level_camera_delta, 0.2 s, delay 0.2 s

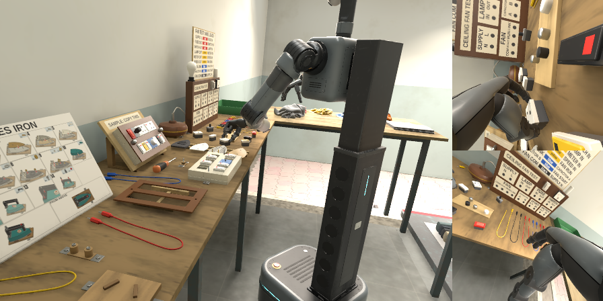R 425 232 1877, 1 100 -1, -84 2 55, 96, tips 17 -13 122, 29 106 123, 6 107 125, -18 107 121. L 24 426 1590, -54 72 -43, 72 12 -69, 29, tips 16 -14 124, 26 -73 125, 6 -45 64, -14 -42 57. Base. Camera 463, 2 30 95, 100 -6 0

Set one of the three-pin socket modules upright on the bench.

R500500500t500500500i500500500m500500500r500500500 L500501500500500500512t501509500i501488500m500500504r500501504 B500500500
